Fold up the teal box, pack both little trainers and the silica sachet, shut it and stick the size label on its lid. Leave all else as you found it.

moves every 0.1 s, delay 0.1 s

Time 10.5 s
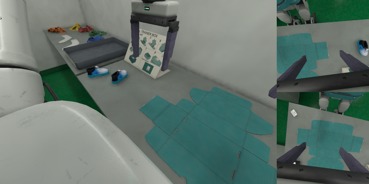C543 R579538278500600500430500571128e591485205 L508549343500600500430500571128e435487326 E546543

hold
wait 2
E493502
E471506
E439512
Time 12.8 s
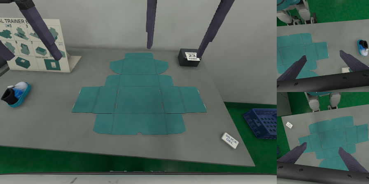C551 R523542320500600500408500540120e584482278 L424546317500600500400500499128e386484253 E500552

R508519492499534500500
R508519492500534499500
R508520491500534499496
R508520491499534500500e504495491
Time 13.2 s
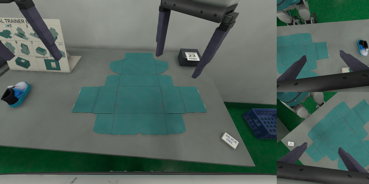C551 R526551316501600499440501580116e587480274 L424546317500600500400500499128e386485253 E500552

R508519492499534500500e504495492
R507519492500535500500e508502497
R507520492500535500496e510505499
R508520492500534500500e512508501
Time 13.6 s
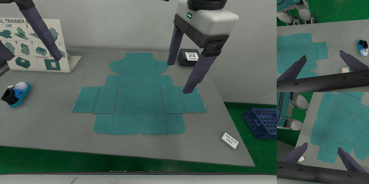C551 R529560312500600499488502599112e590479272 L424546317500600500400500499128e386484253 E500552

R507519492500534500500e510506500
R507519492500534500500e511507500
R508520492499534500500e513510502
R508520493499534501500e512510501
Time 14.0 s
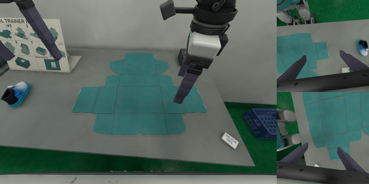C551 R533570308499600498545502589112e596483272 L424546317500600500400500499128e386485253 E500552

R507520493500535501497e512509500
R507519492500535500497e514514503
R507519492500534500500e515516504
R508520492500534500497e514516503
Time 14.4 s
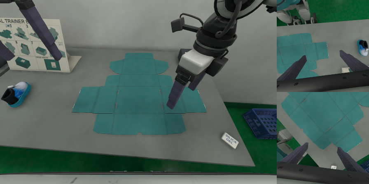C551 R536577306498600499580503560112e600487273 L424546317500600500400500499128e386485253 E500552

R508520492500535500500e511512500
R507520492500535501500e511512500
R507518493499532501500e511514501
R504511496499520500500e507510502
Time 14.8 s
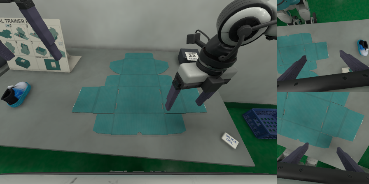C551 R539586302496600500599504512109e606493273 L424546317500600500400500499128e386485253 E500552

hold
hold
hold
hold
hold
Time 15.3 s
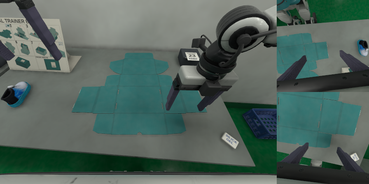C551 R540588301496600500600504501109e607495274 L424546317500600500400500499128e386485253 E500552

L500500501502501500500
L501499502503502499500
L501498503505504498500
L501497505507505498500e494501489
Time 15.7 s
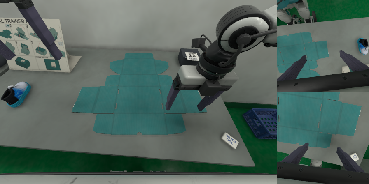C551 R540588301497600500600503501109e607495274 L424546318501600503400501501128e385485252 E500552

L502497506509506497500e494500487
L503496507510507497500e491503486
L504496509512508497500e490506485
L505495512514508497500e489507483
